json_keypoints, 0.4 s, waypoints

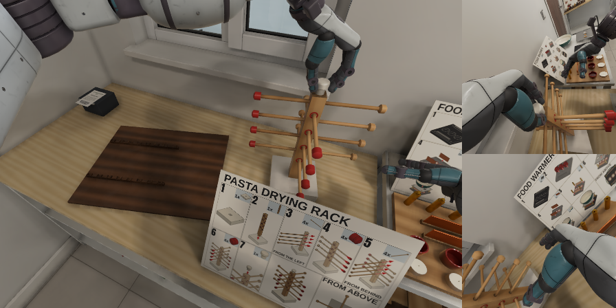R 655 -281 236, 45 81 -38, 67 -58 -46, 119, tips 22 -13 152, 30 130 154, 6 130 155. L 723 -49 396, 0 -1 -100, -48 88 -1, 24, tips 22 -36 153, 34 -78 154, 9 -84 154. Base. Head 17 48. Camera 190 23 685, 64 19 -74, 29 -96 0
{"right": {"points": [601.0, -378.4, 282.0, 608.0, -240.6, 268.2, 701.2, -321.9, 204.6], "thumb": [21.7, -13.4, 151.6], "index": [29.8, 129.7, 153.5], "middle": [6.0, 130.1, 154.7]}, "left": {"points": [723.1, -47.2, 516.3, 712.3, -29.5, 396.1, 733.4, -68.4, 396.6], "thumb": [21.9, -36.2, 153.1], "index": [33.6, -78.1, 154.1], "middle": [8.8, -83.7, 154.4]}, "base": [0.0, 0.0, 0.000], "head": [0.291, 0.835]}

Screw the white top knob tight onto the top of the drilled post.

{"right": {"points": [601.1, -379.0, 282.2, 608.4, -241.3, 268.3, 701.2, -322.2, 205.0], "thumb": [22.0, -13.5, 151.7], "index": [29.7, 129.9, 153.8], "middle": [6.1, 129.7, 154.5]}, "left": {"points": [728.1, -48.9, 517.5, 729.1, -36.0, 397.3, 723.1, -64.6, 397.7], "thumb": [21.8, -38.3, 153.1], "index": [33.5, -77.0, 154.0], "middle": [8.8, -81.7, 154.4]}, "base": [0.0, -0.1, 0.000]}
